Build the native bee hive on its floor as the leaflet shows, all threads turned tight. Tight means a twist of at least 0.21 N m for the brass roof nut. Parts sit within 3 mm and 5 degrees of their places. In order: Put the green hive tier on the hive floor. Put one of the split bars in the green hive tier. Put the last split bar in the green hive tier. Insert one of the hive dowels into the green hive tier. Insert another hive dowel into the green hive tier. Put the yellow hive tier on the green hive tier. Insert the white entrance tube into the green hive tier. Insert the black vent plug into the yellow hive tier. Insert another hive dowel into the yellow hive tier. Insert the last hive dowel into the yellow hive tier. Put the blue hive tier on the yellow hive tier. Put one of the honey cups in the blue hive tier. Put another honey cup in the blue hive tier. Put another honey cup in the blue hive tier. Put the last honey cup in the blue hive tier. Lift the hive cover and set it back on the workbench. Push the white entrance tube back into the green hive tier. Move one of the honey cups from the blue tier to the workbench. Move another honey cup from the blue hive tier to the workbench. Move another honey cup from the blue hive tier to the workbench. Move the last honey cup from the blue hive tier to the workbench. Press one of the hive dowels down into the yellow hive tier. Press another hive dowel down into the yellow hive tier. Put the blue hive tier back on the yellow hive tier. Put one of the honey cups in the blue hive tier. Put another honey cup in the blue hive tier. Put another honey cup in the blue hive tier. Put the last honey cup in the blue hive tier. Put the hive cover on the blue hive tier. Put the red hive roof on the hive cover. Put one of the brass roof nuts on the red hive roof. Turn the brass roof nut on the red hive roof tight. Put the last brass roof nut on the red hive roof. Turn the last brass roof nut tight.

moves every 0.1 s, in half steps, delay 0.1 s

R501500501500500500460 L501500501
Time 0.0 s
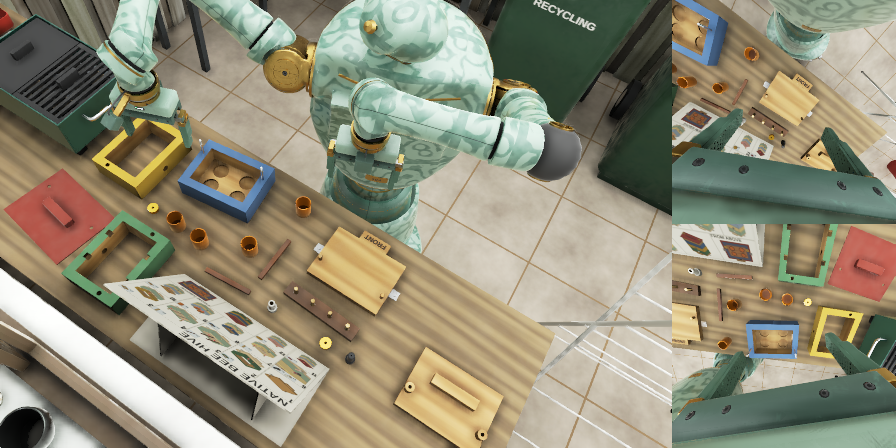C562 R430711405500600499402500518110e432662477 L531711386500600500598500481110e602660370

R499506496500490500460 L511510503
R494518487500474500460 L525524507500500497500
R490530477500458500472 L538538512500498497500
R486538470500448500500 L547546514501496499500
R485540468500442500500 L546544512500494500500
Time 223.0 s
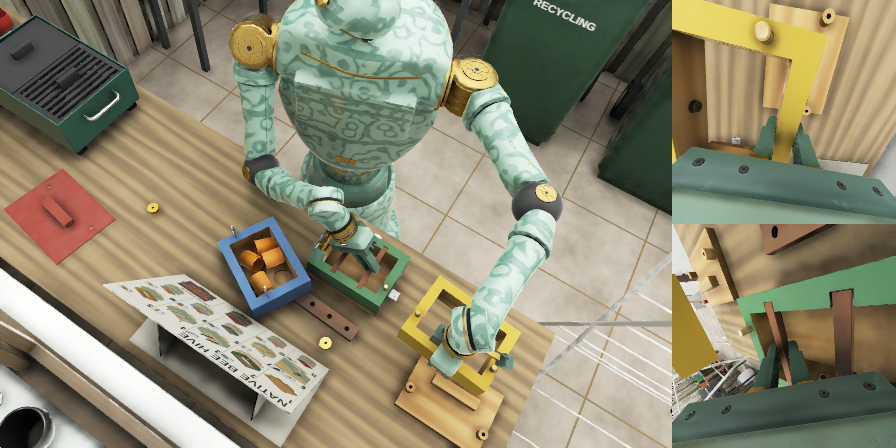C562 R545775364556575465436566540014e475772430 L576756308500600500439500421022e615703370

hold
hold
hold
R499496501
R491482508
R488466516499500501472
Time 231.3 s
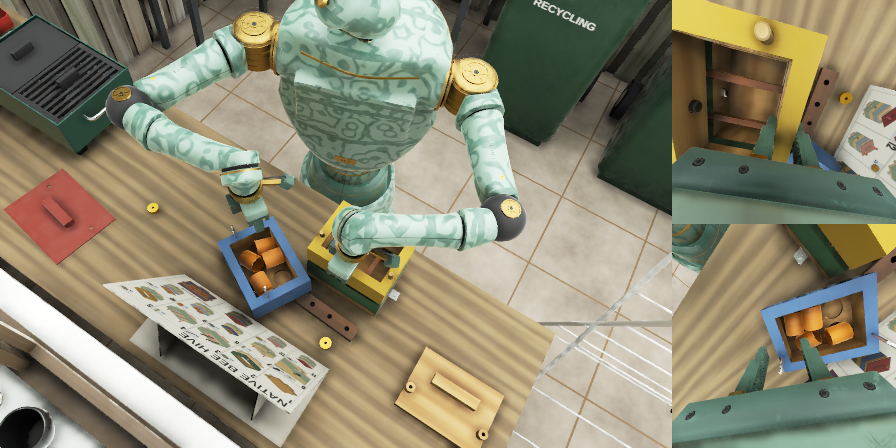C562 R476757385507600502542499409044e412710422 L528763356499600500446500416022e600711367

L501512501
L500508503
hold
hold
L501502501500500500524
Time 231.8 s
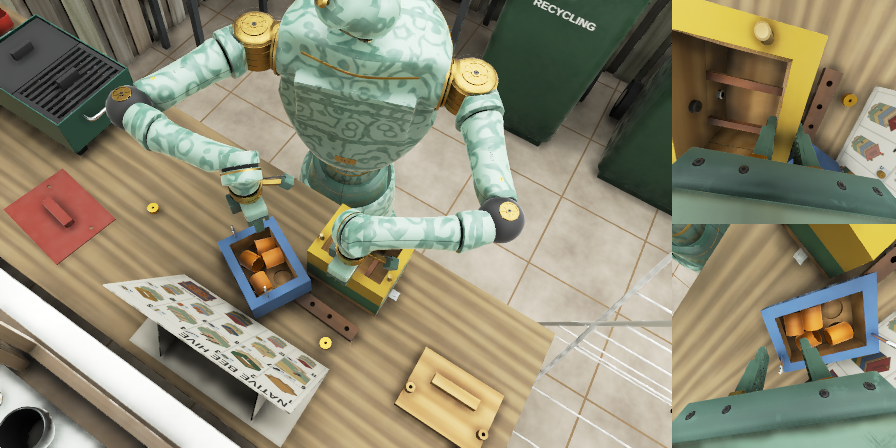C562 R476757385507600502542499409044e412710422 L528766356499600500446500416022e601713367

hold
L501500501
hold
L501496501
L501480501
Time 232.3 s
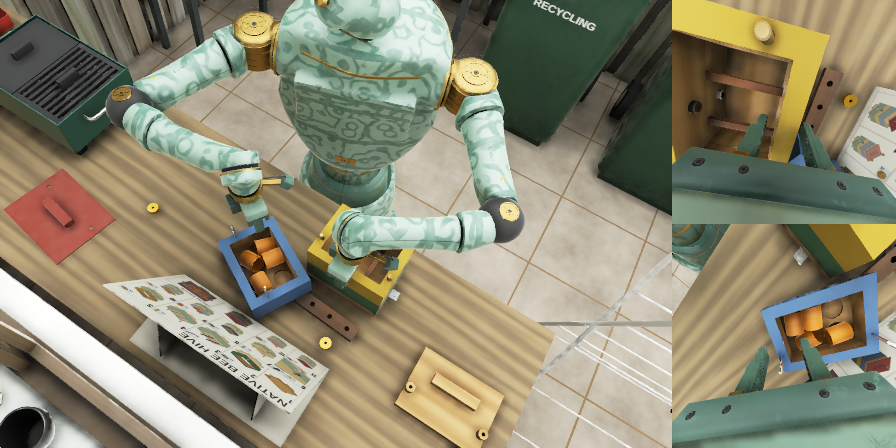C562 R476758385507600502542499409044e412710422 L529767356499600500446500416046e601714367

L500462500
L503450500
L507448499500498500500
L532446490500494500500
L559444482500490500500
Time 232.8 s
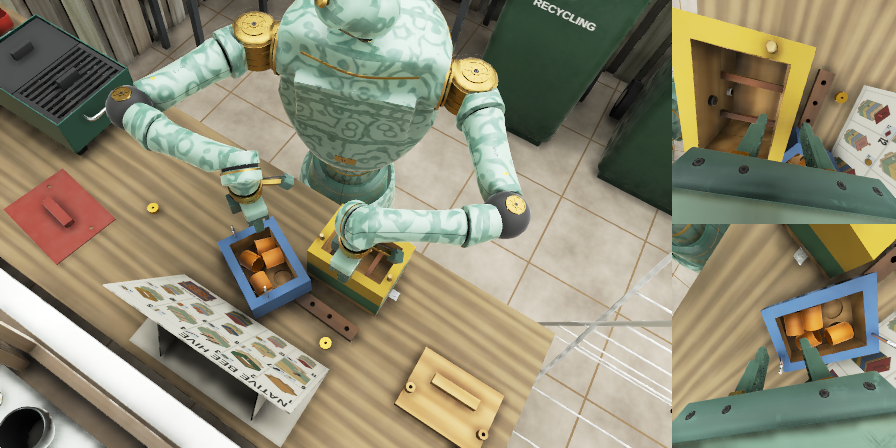C562 R476758385507600502542499409044e412710422 L530756356499600500447500415046e601708367

L578444476500488500500
R503500497501500501500 L585448475500488500500
R511510485512498505500 L588460472500488500500
R522522467524498508500 L595472471500488497500
R531532451533498510500 L598488468500486497500
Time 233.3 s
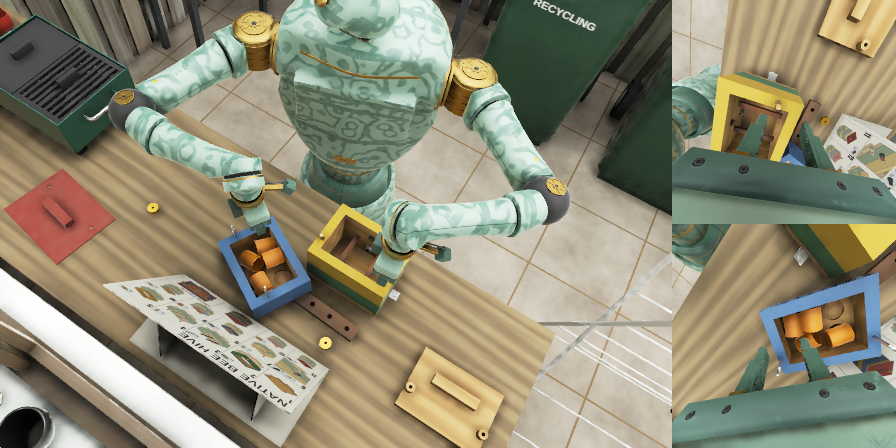C562 R477759383505600508543505410044e414710419 L551744349499600500456499410046e618700371

R536534441538498512500 L598498468501486499500
R537534440540498512500 L598508471500488500500
R534534445538498512500 L598514471499488499500
R524534467526500508500 L594522472499488499500
R512530489512500505500 L586526473500488500500
